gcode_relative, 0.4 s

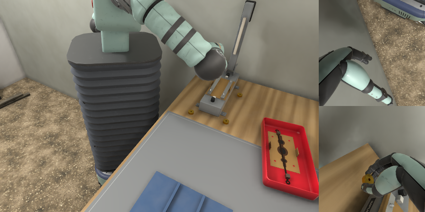R 409 -53 811, 0 0 -100, 50 86 0, 17, tips 13 25 104, 20 55 105, 6 56 105. L -102 383 500, -68 30 -67, -70 0 71, 81, tips 13 10 103, 18 -89 104, 3 -89 105. Base. Camera -2 -906 1366, 15 75 -64, 98 -17 3

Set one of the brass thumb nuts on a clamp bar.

T1 G91 G1 X12.5 Y-13.9 Z42.3 A0.0 B0.3 C31.1 S2.5
